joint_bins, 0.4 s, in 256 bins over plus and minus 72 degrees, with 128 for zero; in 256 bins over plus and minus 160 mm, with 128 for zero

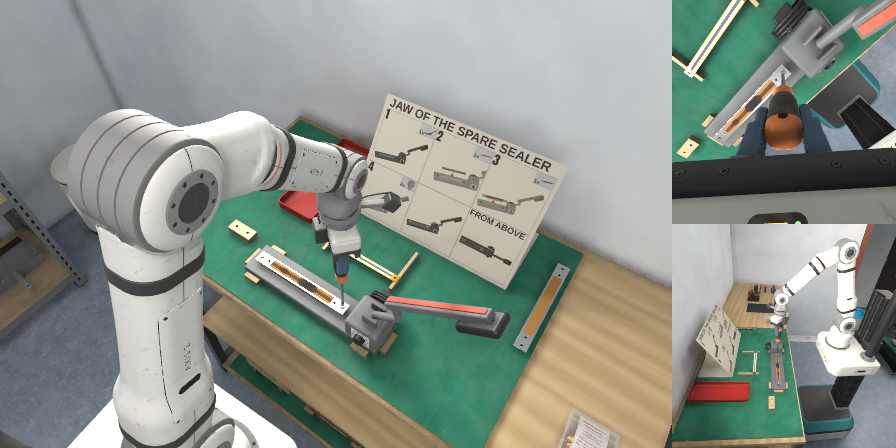R joints -1 12 124 0 46 -135, 457 10 224, -3 1 -100, -69 -72 2, 31. Torso joints 532. Base. Camera 31 -288 978, 51 36 -78, 55 -84 -3

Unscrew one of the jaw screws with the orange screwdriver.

129 127 130 130 124 214 51 128 128 128 128
